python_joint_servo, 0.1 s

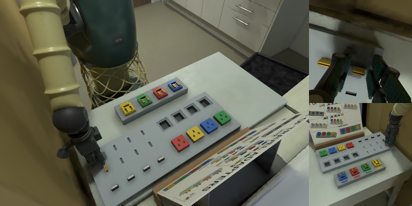R joints 146 1 -14 111 11 -35 71, 681 -352 56, 0 -1 -100, -100 4 0, 34. Torso joints 442. Camera 1062 -315 705, -55 32 -77, 55 84 -4
arm.servo_j([2.541, 0.023, -0.243, 1.943, 0.196, -0.615, 1.237])
arm.gripper.move(0.034)
torso.move(0.442)

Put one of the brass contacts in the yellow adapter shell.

arm.servo_j([2.540, 0.024, -0.244, 1.942, 0.196, -0.615, 1.237])
arm.gripper.move(0.000)
